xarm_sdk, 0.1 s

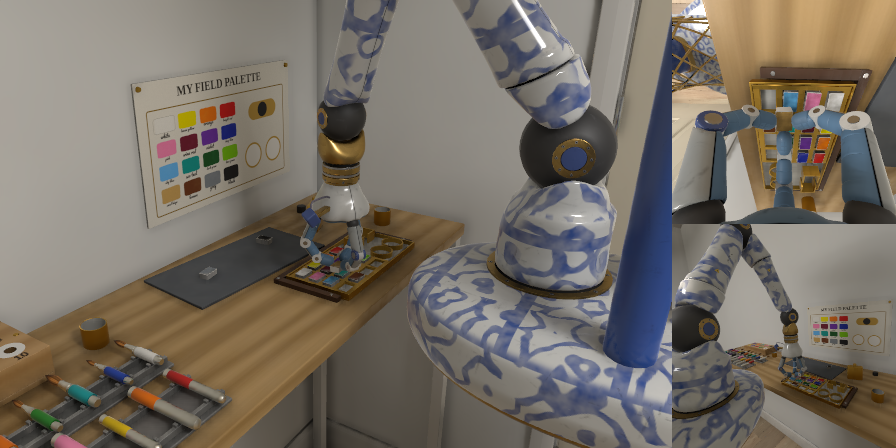R 392 -10 39, 0 0 -100, 88 -48 0, 17, tips 0 -18 133, 15 10 133, -12 8 132. Base. Camera -77 761 474, 49 -79 -37, -85 -53 1
arm.set_servo_cartesian([391.9, -9.9, 38.7, 179.8, 0.2, 61.5])
arm.set_gripper_position(104)
arm.move_thumb(0.0, -17.9, 132.5)
arm.move_index(14.9, 9.5, 133.3)
arm.move_middle(-12.4, 7.5, 132.3)
base.move(0.0, 0.0, 0.0)

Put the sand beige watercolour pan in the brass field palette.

arm.set_servo_cartesian([372.1, -0.4, 34.5, 179.8, 0.2, 60.5])
arm.set_gripper_position(16)
arm.move_thumb(0.0, -15.7, 131.3)
arm.move_index(11.8, 5.5, 131.0)
arm.move_middle(-11.2, 6.5, 131.4)
base.move(0.1, 0.0, 0.0)
